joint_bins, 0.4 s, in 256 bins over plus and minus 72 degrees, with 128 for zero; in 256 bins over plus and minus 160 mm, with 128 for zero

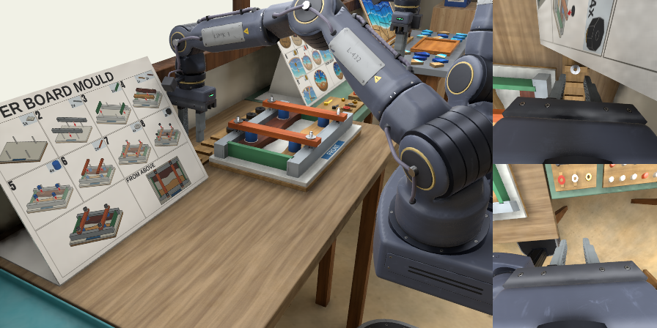R joints 41 0 1 100 -16 67 -35, 300 -486 193, 1 0 -100, 0 -100 0, 31. L joints -34 74 -54 46 30 77 92, 636 63 73, 0 4 -100, 100 0 0, 35. Torso joints 449. Base. Camera 5 892 515, 45 -77 -45, -86 -50 0

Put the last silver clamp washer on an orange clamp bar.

128 128 128 128 128 128 128 72 128 129 128 129 128 127 128 81 128 128 128 128
